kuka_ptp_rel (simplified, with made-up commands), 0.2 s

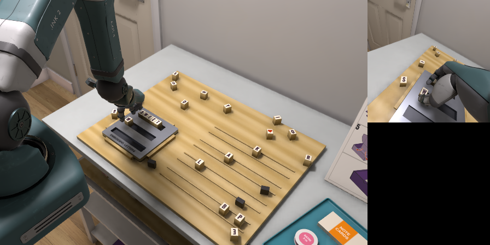R joints -26 58 119 -33 30, 478 237 865, -10 28 -95, 100 4 -9, 19, tips 15 24 125, 15 72 125, 6 44 74. Torso joints 791. Base. Camera -41 -484 1627, 54 50 -68, 67 -74 -1

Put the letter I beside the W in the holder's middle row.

PTP_REL {A1 0.95, A2 -1.95, A3 0.88, A4 0.99, A5 0.05}
GRIP(17.9)
